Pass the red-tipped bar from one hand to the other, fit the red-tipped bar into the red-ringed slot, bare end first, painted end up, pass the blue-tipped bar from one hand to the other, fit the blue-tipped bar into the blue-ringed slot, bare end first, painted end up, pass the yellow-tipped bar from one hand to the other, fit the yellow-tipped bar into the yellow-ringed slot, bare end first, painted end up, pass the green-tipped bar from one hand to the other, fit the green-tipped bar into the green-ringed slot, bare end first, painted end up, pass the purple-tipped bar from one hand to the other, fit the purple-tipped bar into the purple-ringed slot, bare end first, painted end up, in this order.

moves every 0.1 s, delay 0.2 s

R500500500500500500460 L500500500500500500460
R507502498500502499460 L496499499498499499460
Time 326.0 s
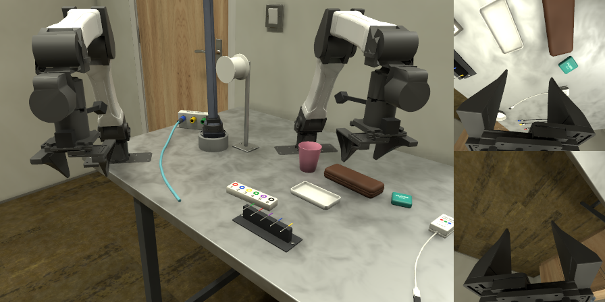C524 R429584406500600500599499514075 L576583427499600500599501514075

R518504494500505496460 L489499497494498498460
R532507490501510494472 L480497496489496496474
R546509487501514491500 L472496495485494496500
R555510487503516490500 L467495495482492497500
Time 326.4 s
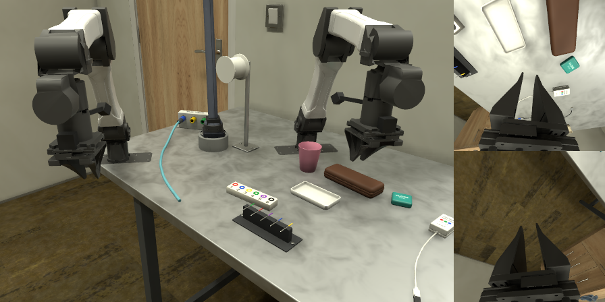C524 R434585405504600501600496508014 L572583426502600493599499517014

R559510489504517490500 L465494495480491499500
R561510490505518490500 L464494496480492501500
R561509491506518490500 L464493498480492503500
R562509493508518490500 L464493501480492505500
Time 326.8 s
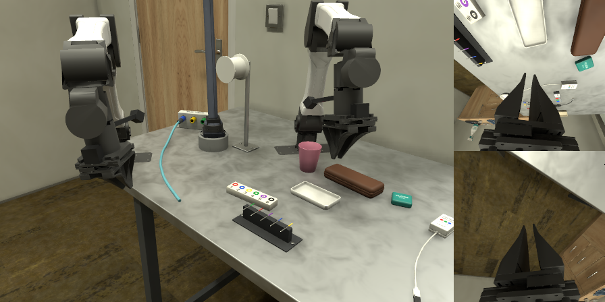C524 R453588401515599503598485489014 L560581424506596472597502525014

R561509497509517490500 L465493503480492507500
R560509499510517491500 L467493504481493509500
R559509501511517491500 L468492505482493510500
R558508502512516492500 L469492507483493511500
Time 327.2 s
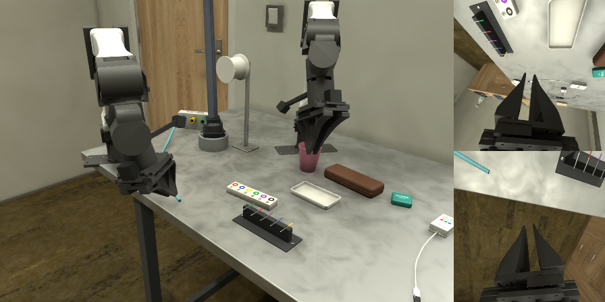C524 R475591400529595509591476465014 L547579425503586449593516532014

R557507504513515493500 L472491508484494512500
R555506506514514494500 L478492508487496511500
R551507508513513495500 L484494505491497508500
R542506508511511496500 L491497503495498505500
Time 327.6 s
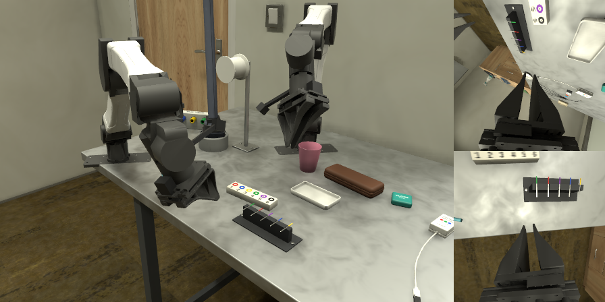C524 R499594402540590519577478441014 L535575428495572431586538533014

R530505506508508497500 L496499501
R518503503505505498500
hold
R504501500501501499500
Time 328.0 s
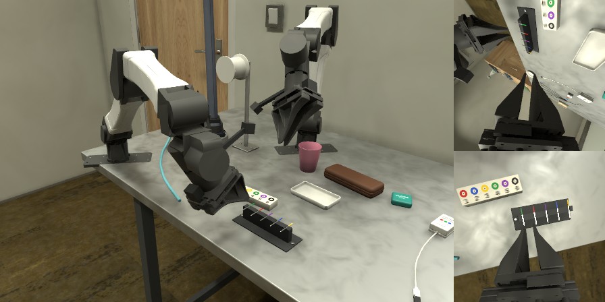C524 R510596405545586524570482431014 L532575429493569428584543532014

hold
R502500499
R501503498500500498500
R501507495499499497500
R502513493498498496500
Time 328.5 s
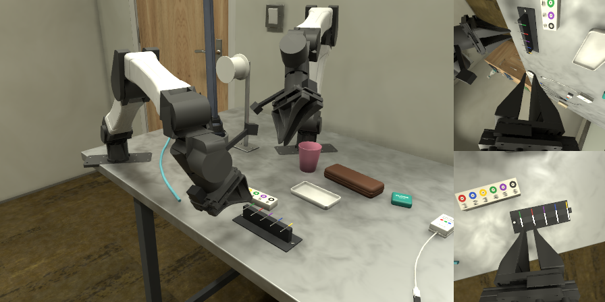C524 R511596405546585524569483430014 L532575429493569428585543532014

R504517492498498496500
R506518494499498496500
R506516498499498497500
R505512500
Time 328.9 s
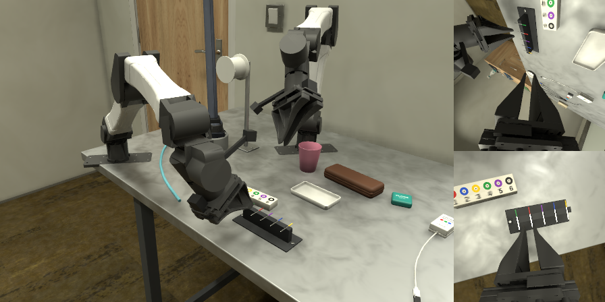C524 R512601402549584523570478432014 L532575429493569428585543532014

R504508500
R503504500
hold
hold
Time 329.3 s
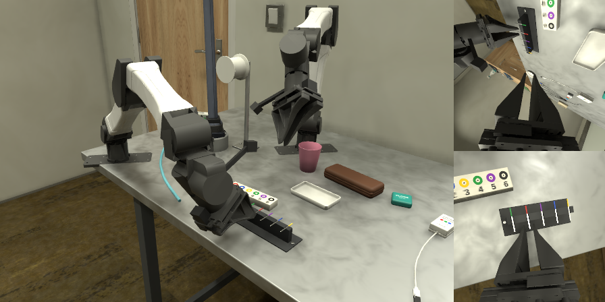C524 R513605402550583523570477433014 L532575429493569428585543532014

R502500500500500499486
hold
hold
hold
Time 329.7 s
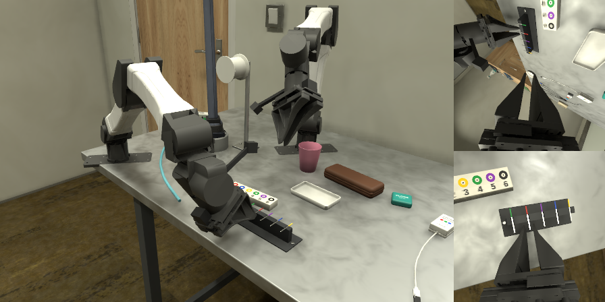C524 R514605402550583523570476433001 L532575429493569428585543532014

hold
hold
L499499499499499500508
R500497500 L495497498497498502500
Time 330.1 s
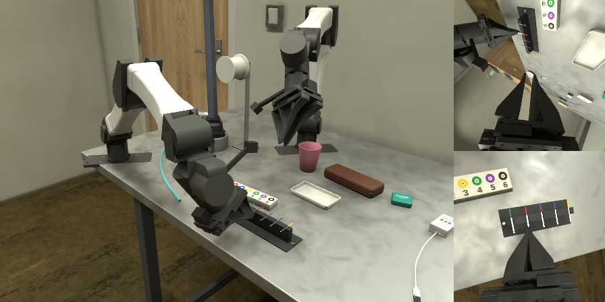C524 R514605402551583523570476433000 L532575429493569428585543532014

R500492500501500500500 L490494497495498505500
R500487501501500499500 L484491496493497509500
R500483503502500497500 L478488496492497512500
R500482509506500494500 L475485497491496514500
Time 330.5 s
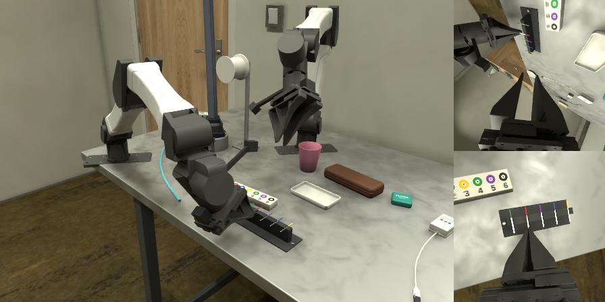C524 R514604402550583524570477433001 L530574428492567426583545532022

R501481514509499491500 L474485498491497514500
R501481517512499488500 L476490498493497512500
R501480518513499486500 L480497497495498510500
R500479518514499486500 L486501496
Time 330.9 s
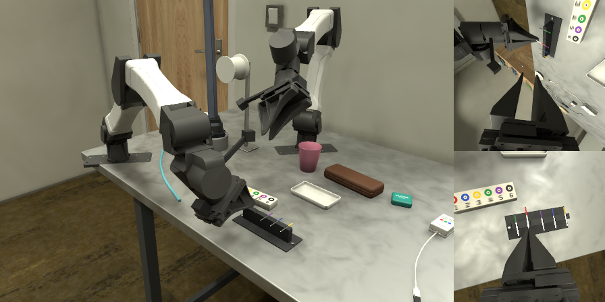C524 R514597405557577530568477431001 L521569427484556418572563529022

R500478518514500485500 L491503496498499503500
R498477518514501485500
R497476517514501485500
R496475515514501485500 L499499499
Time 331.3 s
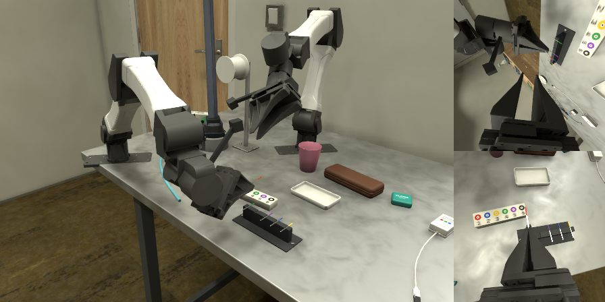C524 R514590412569559543565478427001 L516569426481552416567569527022

R496475513514502485500
R495476511513503486500
R495477508512503487500
R495482506510502490500
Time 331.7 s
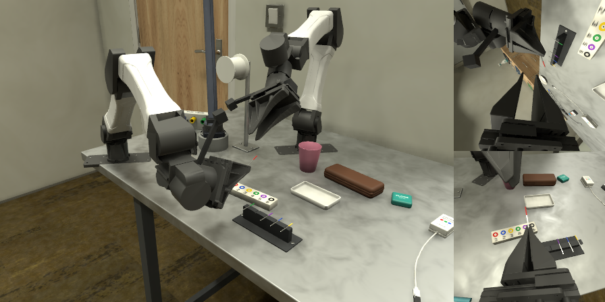C524 R512582418578536551560481422001 L515569426481552416567569527022

R496487503507502493500
R498492501
R500495500501501497500
R500497500
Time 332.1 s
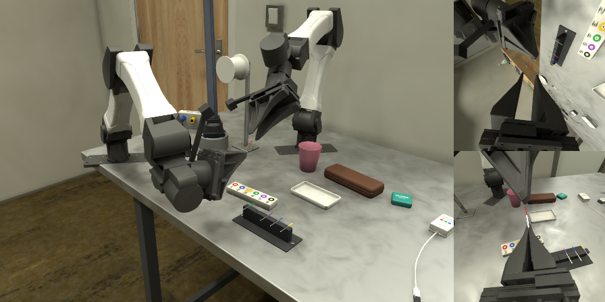C524 R510577420583522552556484418001 L515569426481552416567569527022

hold
L499499499499500501500
L497500499498500503500
L494502499497500505500
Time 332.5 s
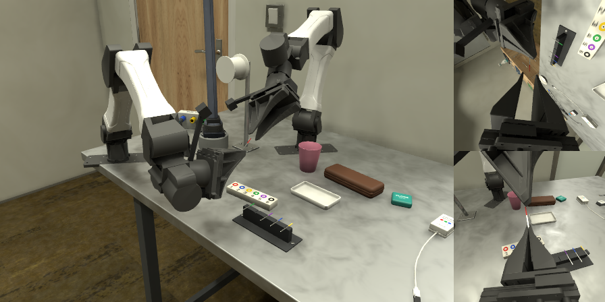C524 R510576420583521552555484418001 L515569426481552416567569527022

L491505497497501506500
L491506496497501506500
L493506496498500504500
L496504497
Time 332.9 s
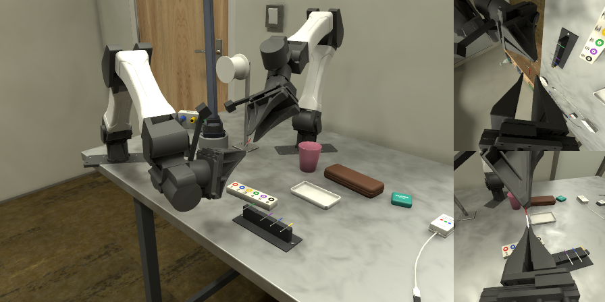C524 R510576420583521552555484418001 L513571426478548415564573525022

hold
hold
L499500499
hold
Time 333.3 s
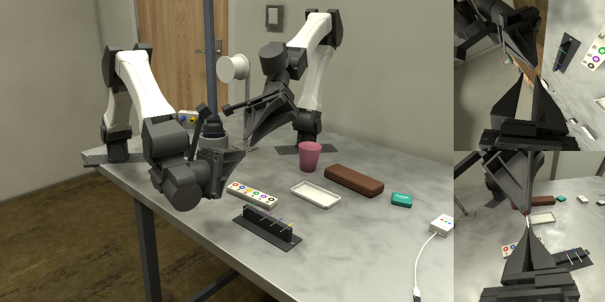C524 R510576420583521552555484418001 L512572425477546414562574524022

L499499499499500501478
hold
hold
hold
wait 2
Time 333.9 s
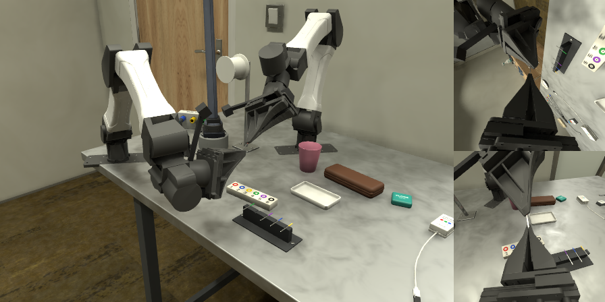C524 R510576420583521552555484418001 L512572425477546414562575524000

R500497499500500499514
hold
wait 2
R499499499500500500500 L500499500
R496501497500500501500
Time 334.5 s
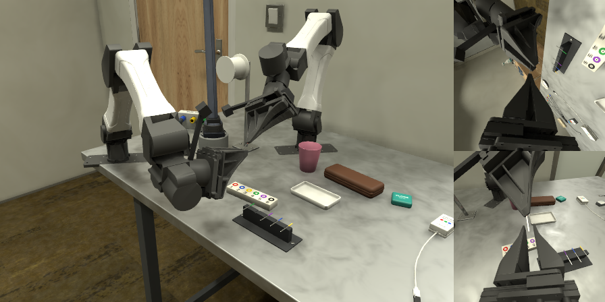C524 R510576420583521552555483418015 L512572425477546414562575524000

R494505495498500502500 L501497501
R493510495494499503500 L502495502501499501500
R496515495490498504500 L501499503504499499500
R501522494485497505500 L498506504508498498500
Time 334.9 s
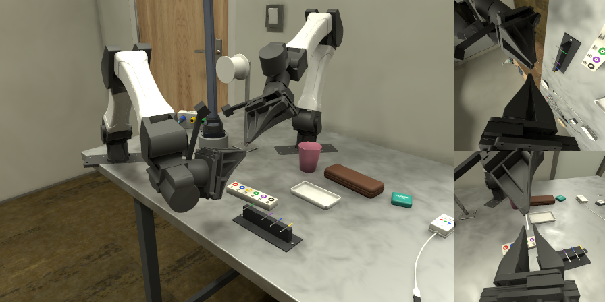C524 R509577419583523551555483418015 L512572425477546414562575523000

R506527493482497506500 L495513504512497496500
R507529490480498507500 L491519505516495494500
R508528487480500507500 L490522505518494493500
R508526483480501507500 L490523507518494492500
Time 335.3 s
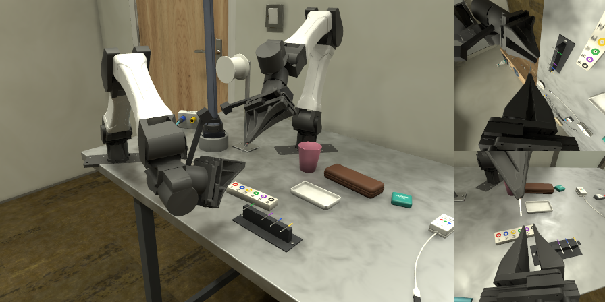C524 R510584417579537548559471425015 L511574426481556419564570533000

R508524479480502507500 L491523508518494490500
R508521476480504507500 L492523510518493489500
R509519473479505506500 L493522511517493488500
R509516471479506505500 L495521513516493487500
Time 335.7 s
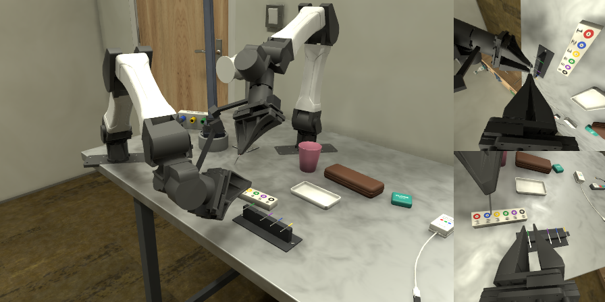C524 R513593410576555535561457433015 L507583429494575434567552552000

R510512470481506504500 L496519514514493486500
R510509470482507504500 L497517514513493484500
R509506474485507503500 L498516515512493484500
R506503480489505502500 L499515516511494483500
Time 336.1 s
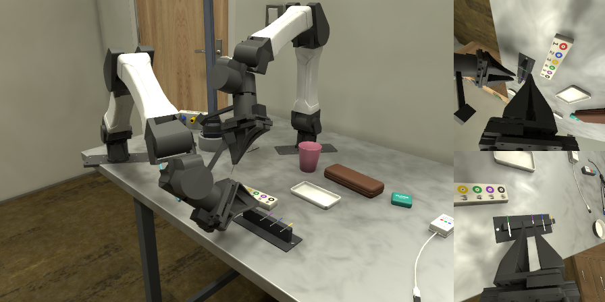C524 R516599399575565514559445442015 L505590433512586451569528567000

R504501487493503501500 L501514515509495485500
R502500493 L501513514506496487500
L500513512504497491500
L499511507
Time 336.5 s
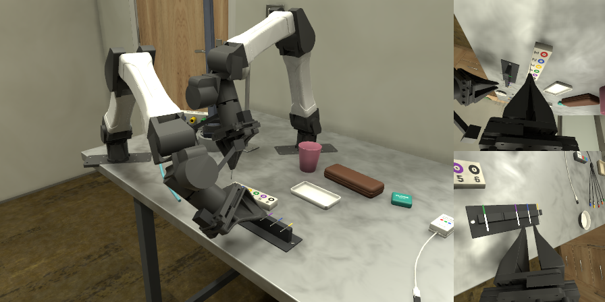C524 R518601393574568501557438446015 L504596439532588464568505574000

R500500499 L499508503
hold
hold
hold
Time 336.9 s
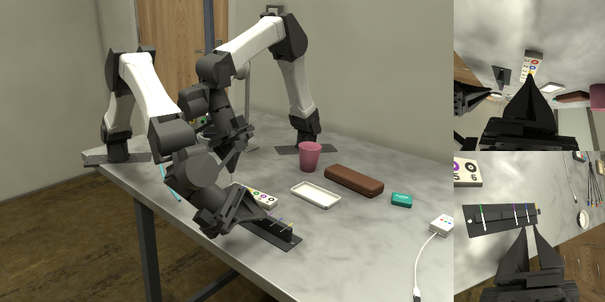C524 R518601393574568500557438446015 L504599442538587468566499575000

L504502499501499500500
L508502499501500501500
L507502499
L505502499
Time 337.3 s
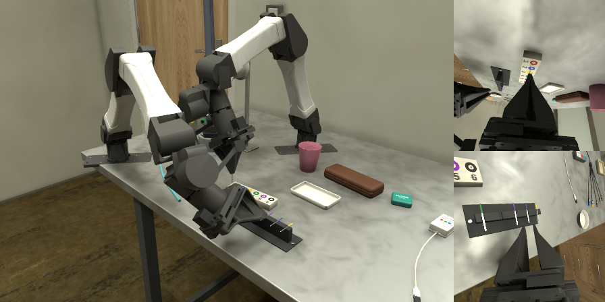C524 R518601393574568500557438446015 L505600442538587469566498575000

L502504500
L501505500
L500504500
L500503500501500500500
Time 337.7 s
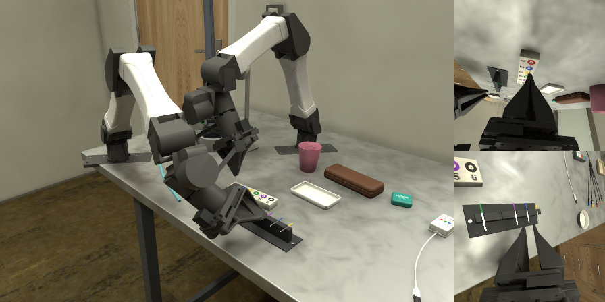C524 R518601393574568500557438446015 L507601442537587468566499575000

hold
L499503500
hold
L499503502502500501500
L498503504503500501500
L496503505
L496502506503500501500
L496502505
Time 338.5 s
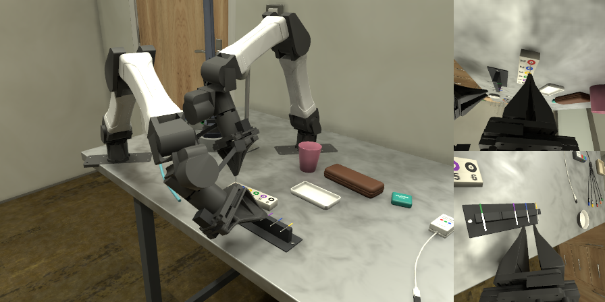C524 R518601393574568500557438446015 L507601442538587469566498575000

L496502505
L497502504502500502500
hold
hold
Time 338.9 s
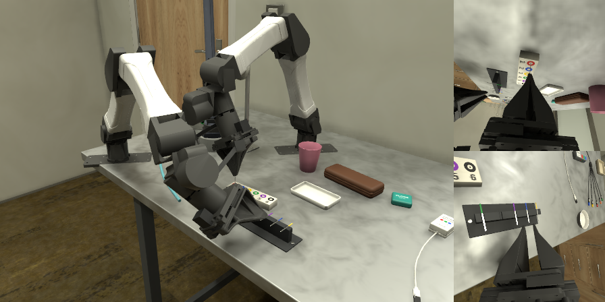C524 R518601393574568500557438446015 L506601443537588470566497575000

hold
L499501500499500500500
L500503499497501500500
L500505498
L501505499
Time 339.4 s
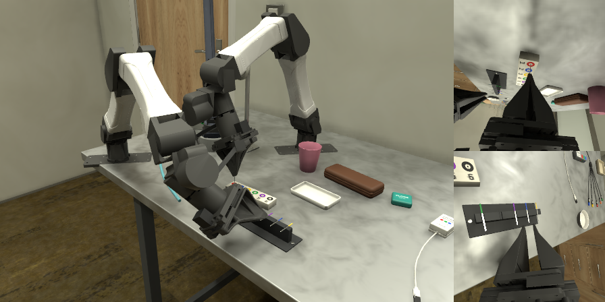C524 R518601393574568500557438446015 L506602443537588470566497575000

L500503499
L500503500500500499500
hold
hold
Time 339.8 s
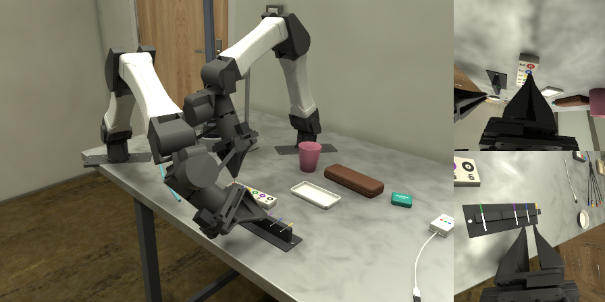C524 R518601393574568500557438446015 L506603443536588468567499574000

L500500500500500500500
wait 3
L500501500500500500514
hold
hold
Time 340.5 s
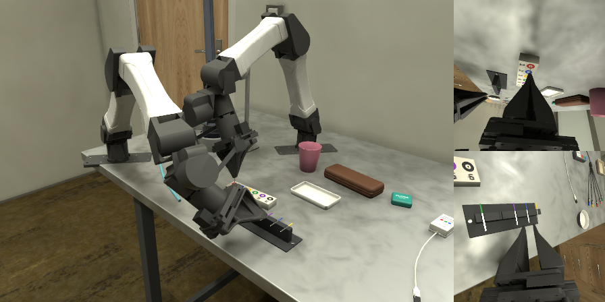C524 R518601393574568500557438446015 L506603443537588469567499574001

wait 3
R505505498 L500497500
R509510497 L500494499
R512514496 L500489499
R512514497 L502486499499499500500
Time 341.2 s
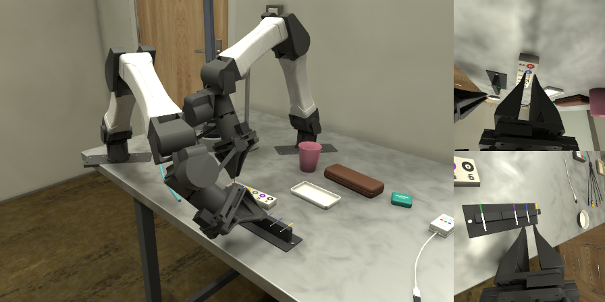C524 R519601393574568500557438446015 L506603443537588469567499574014

R510510498 L505484500
R506506498 L507484501500500500500
R503503498 L509486501
L509490502
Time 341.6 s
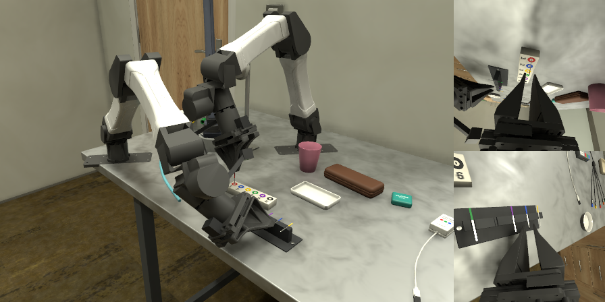C524 R523606392574568501557438446015 L507598443537587469566499575014

R500501498 L507494501
L504497501
hold
hold
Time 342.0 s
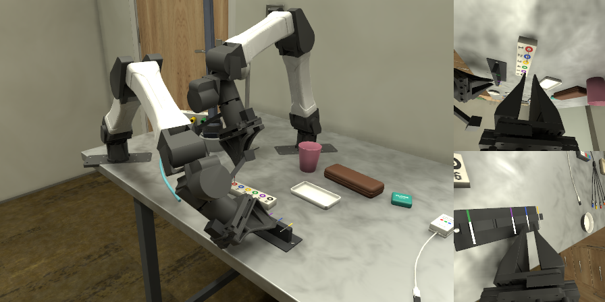C524 R523606392574568500557438446015 L509595443537588468566499575014

R501501499499501500485
hold
R500501499
hold
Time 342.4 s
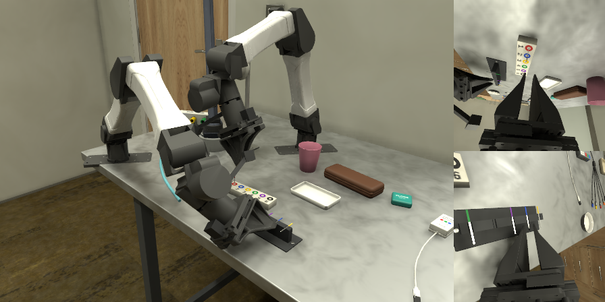C524 R523606392574568500557438446003 L509594443537588468566499575014

hold
hold
L499501500502502502508
L498503499504505506500
L496504498506508510500
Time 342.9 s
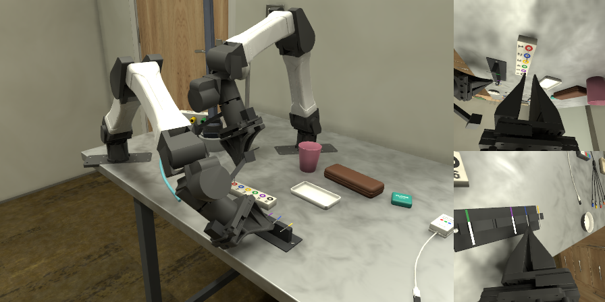C524 R523606392574568500557438446000 L509594443536588469566499575014

R500499499500500500500 L496504497506511512500
L495504495505513514500
L495502493504514515500
L495500491502515515500
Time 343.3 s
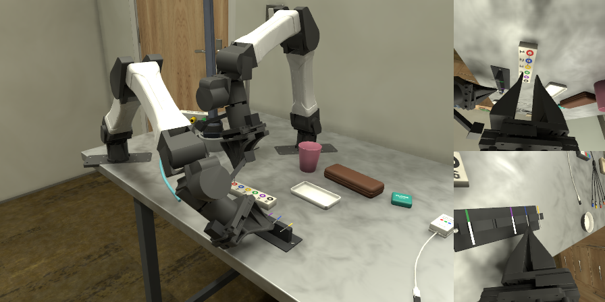C524 R523606392574567500557438446000 L508596442519594472575504566022

L496499491500516514500
L498498490498516514500
L499496490497517514500
L500494490495517513500
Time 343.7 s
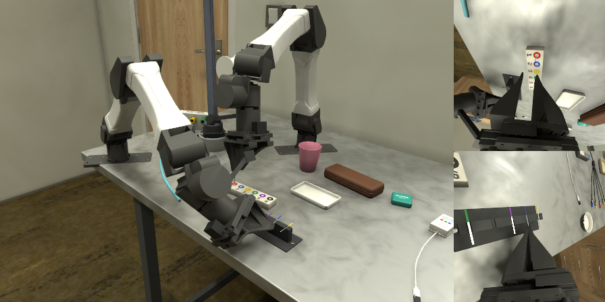C524 R523606392574567500557438446000 L507596439496596472584519550022

L501493489493517512500
L502492489492516511500
L502491489490516511500
R499499500 L502491489489516510500
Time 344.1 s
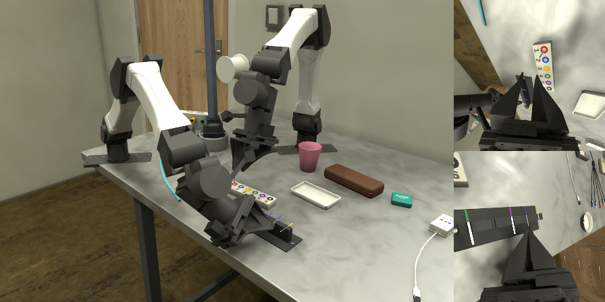C524 R523606392574567500557438446000 L507594435474591468589535530022

L503491489488516509500
R500497501 L504491489487516508500
R500494501 L506490490486515508500
R500489502502500500500 L507489490485515507500
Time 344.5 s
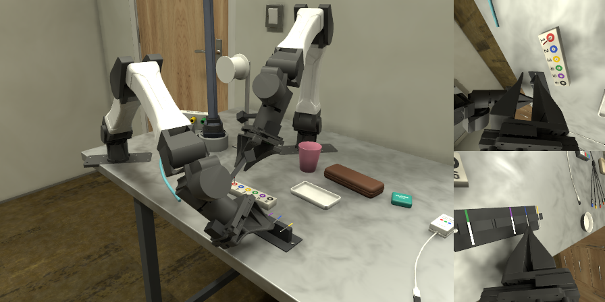C524 R523606392574567500557438446000 L508592431459583463588547509022

R499485504504500499500 L507489491485514506500
R497485509508500499500 L508489491484514506500
R497487515512499498500 L508489491484514505500
R495489519517498498500 L508488491483513504500
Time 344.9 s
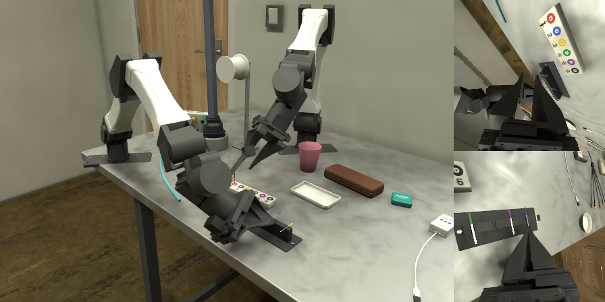C524 R523602393574567503557440443000 L512587427444570456582554480022

R494489522520498498500 L508488492482512504500
R494490523522499499500 L508488493481512503500
R494491523522500499500 L508488493481512503500
R494489521522500499500 L509488493481512502500
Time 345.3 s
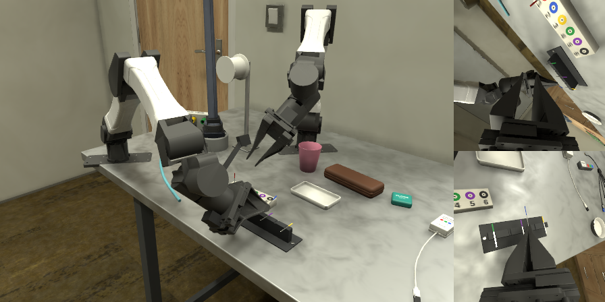C524 R521599400575564517557452434000 L514584425435559452576551459022

R495486520522500499500 L509489494481511501500
R496484518523501498500 L510488495481510501500
R496483516522501498500 L510488496480510501500
R496483514522502498500 L509487497480510500500
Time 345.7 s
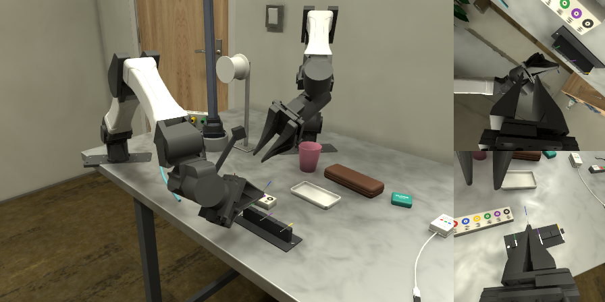C524 R519594408575555536557474422000 L518580422426544450567538436022

R496482513522502499500 L509487497480509499500
R496482511521502499500 L509488498480509499500
R496482508519502499500 L509489499480508499500
R498486505515502499500 L506493498483507499500
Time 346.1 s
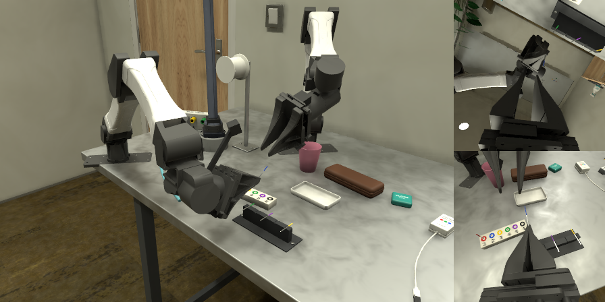C524 R517587413577543548555495417000 L522575421420532449559520421022

R499490502511502499500 L502498497487506499500
R500494501 L498501496491504499500
L496503497
R500499501 L497503498
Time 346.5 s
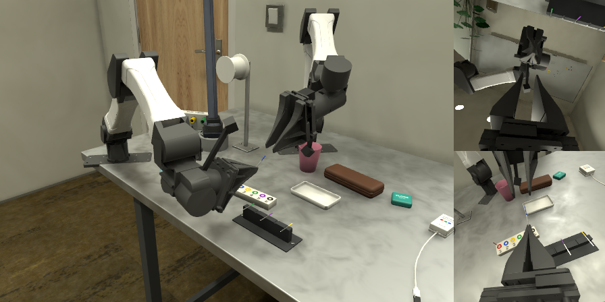C524 R516584415578535552554506416000 L523574420417525450553506415022

L498502499
hold
hold
L497503497
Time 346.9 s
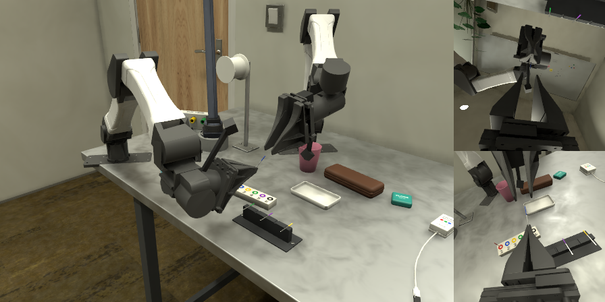C524 R516584415578535552553508416000 L522575420417524450552504415022

L495506496500499499500
L493509495
L492510495
L493508496
L495505497500500500500
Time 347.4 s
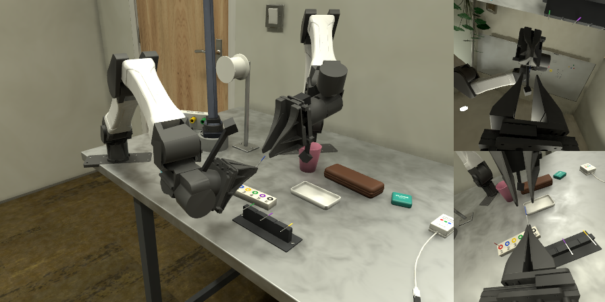C524 R516584415578535552553508416000 L520577419417525450552503415022

hold
hold
hold
L500500499500499500478
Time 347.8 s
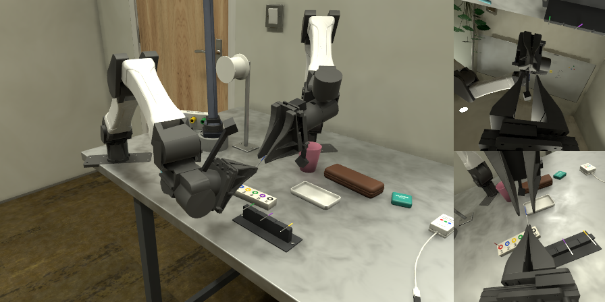C524 R516584415578535552553508416000 L519579418417525450552503415022

hold
hold
hold
hold
